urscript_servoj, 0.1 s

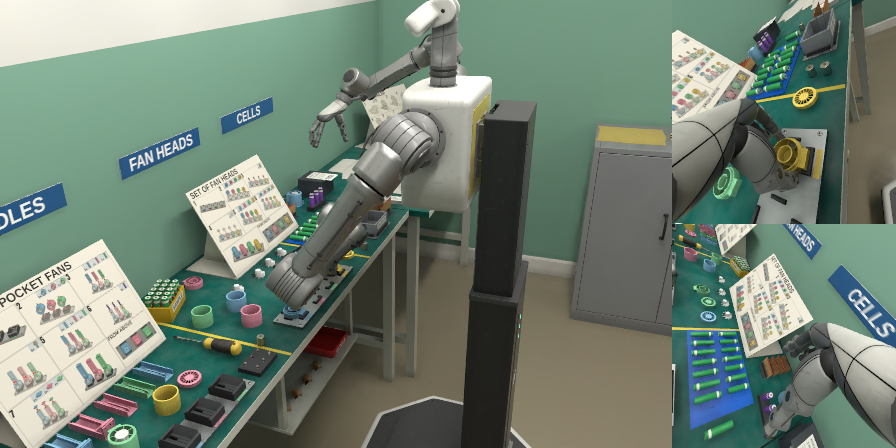R joints 83 96 -113 87 -28 41 105, 572 -499 288, 0 0 -100, 71 71 0, 104, tips 9 -10 133, 25 112 135, 6 113 135, -11 113 131. L joints 32 29 -84 120 6 -65 50, 391 -54 26, 0 0 -100, -63 78 0, 31, tips 13 -18 134, 16 -82 135, 7 -48 68, -11 -47 60. Torso joints 821. Base. Camera -268 1404 863, 37 -84 -40, -92 -39 -4
servoj([1.4502, 1.6809, -1.9642, 1.5208, -0.4810, 0.7082, 1.8302]) # right
rq_move(0) # right
set_thumb([0.009, -0.010, 0.133]) # right
set_index([0.025, 0.112, 0.135]) # right
set_middle([0.006, 0.113, 0.135]) # right
set_ring([-0.011, 0.113, 0.131]) # right
servoj([0.5591, 0.5037, -1.4605, 2.0955, 0.1105, -1.1424, 0.8678]) # left
rq_move(180) # left
set_thumb([0.013, -0.018, 0.134]) # left
set_index([0.016, -0.082, 0.135]) # left
set_middle([0.007, -0.048, 0.068]) # left
set_ring([-0.011, -0.047, 0.060]) # left
set_torso([0.821])
set_base([0.000, 0.000, 0.0000])

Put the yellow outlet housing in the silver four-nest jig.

set_middle([0.007, 0.113, 0.135]) # right
servoj([0.5602, 0.5028, -1.4609, 2.0933, 0.1130, -1.1436, 0.8673]) # left
rq_move(176) # left
set_thumb([0.013, -0.017, 0.134]) # left
set_index([0.016, -0.083, 0.135]) # left
set_ring([-0.011, -0.046, 0.061]) # left
set_base([0.000, 0.000, 0.0002])
